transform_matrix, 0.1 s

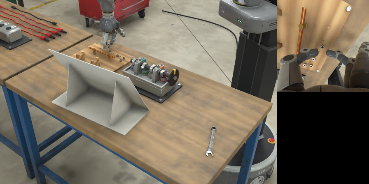R 611 -422 850, 0 0 -100, -75 -67 0, 21, tips 0 -25 158, 30 120 161, 0 20 160, -30 124 157. Base. Camera 1258 1239 1803, -36 -73 -58, -89 45 -1
matrix: 0.667 -0.745 0.002 0.611 -0.745 -0.667 0.003 -0.422 -0.001 -0.003 -1.000 0.850; gripper: 0.021; thumb: 0.000 -0.025 0.158; index: 0.030 0.120 0.161; middle: 0.000 0.020 0.160; ring: -0.030 0.124 0.157
base: 0.000 0.000 0.000

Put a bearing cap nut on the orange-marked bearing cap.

matrix: 0.670 -0.743 0.002 0.611 -0.743 -0.670 0.003 -0.422 -0.001 -0.003 -1.000 0.847; gripper: 0.023; index: 0.030 0.125 0.156; middle: 0.000 0.022 0.160; ring: -0.030 0.125 0.157
